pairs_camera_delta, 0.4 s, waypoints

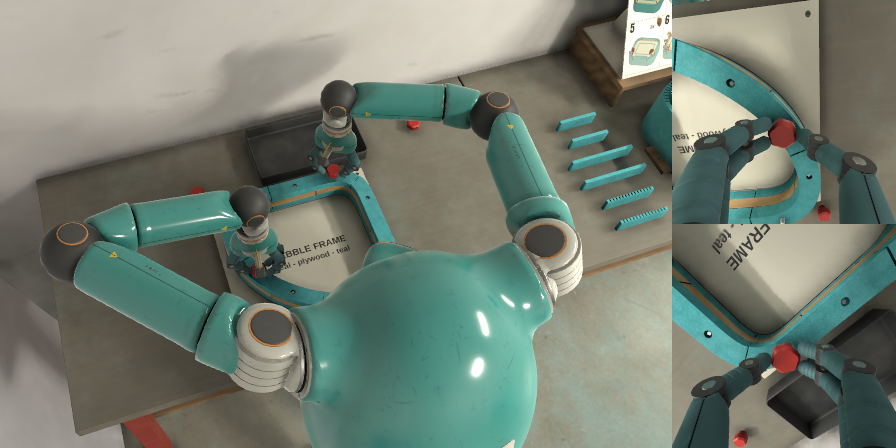R -5 -124 1501, -4 51 86, -94 -31 14, 28, tips 0 -22 145, 12 23 146, -12 23 146. L -160 90 1364, -4 51 86, -98 14 -12, 27, tips 0 22 145, 12 -22 147, -12 -22 146. Base. Camera 1325, 4 -51 -86

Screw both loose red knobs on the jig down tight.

R: position x=+0 y=+1 z=+0 rotation rx=-1.0 ry=+12.8 rz=+21.5 grip=-17 thumb thumb_x=+0 thumb_y=+5 thumb_z=-2 index index_x=+0 index_y=-4 index_z=+0 middle middle_x=+0 middle_y=-4 middle_z=+0 | L: position x=+0 y=+0 z=+1 rotation rx=-0.5 ry=+12.9 rz=+21.5 grip=-17 thumb thumb_x=+0 thumb_y=-9 thumb_z=-2 index index_x=+0 index_y=+7 index_z=-2 middle middle_x=+0 middle_y=+6 middle_z=-2 | base forward=+0 left=+0 turn_left=+0.0
